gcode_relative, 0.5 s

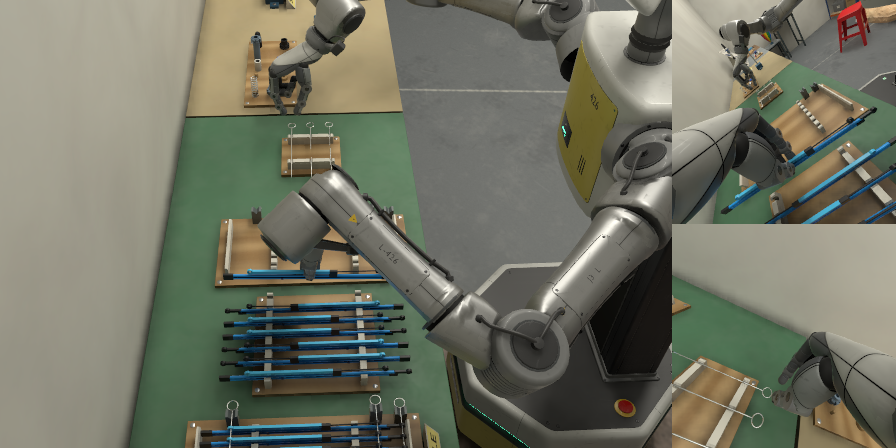R 666 -229 51, 2 21 -98, 100 -7 0, 4, tips 16 36 134, 17 65 136, 7 47 80, -11 43 72. L 632 253 79, 0 0 -100, 4 100 0, 0, tips 17 -42 134, 26 -58 136, 7 -58 135, -11 -43 65. Base. Camera 622 1062 1002, -3 -70 -71, -100 4 0

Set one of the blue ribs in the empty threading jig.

T1 G91 G1 X0.1 Y-0.4 Z-0.2 A0.0 B0.0 C0.0 S3.6
T2 G91 G1 X0.2 Y-55.6 Z-12.2 A-0.5 B0.1 C0.0 S0.0
T2 M100 (thumb) -0.6 0.9 0.4
T2 M100 (ring) 0.0 -1.2 -3.0
